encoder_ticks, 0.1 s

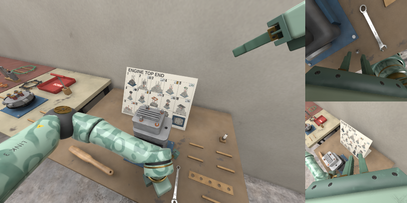R joints 129 67 -80 118 -104 87 -4, 493 -232 471, 59 40 -70, 57 -82 1, 15. L joints 84 8 -108 115 -143 95 19, 307 -14 35, 1 0 -100, -90 -44 -1, 29. Torso joints 265. Base. Head 0 41. Camera 181 0 567, 75 0 -66, 0 -100 0
3517,2810,1141,3385,860,3042,2003,15,3009,2138,821,3356,426,3134,2262,29,265,0,0,2048,2049,2519

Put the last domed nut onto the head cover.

3517,2810,1141,3385,860,3042,2003,15,3001,2131,818,3344,421,3138,2276,29,265,0,0,2048,2049,2519
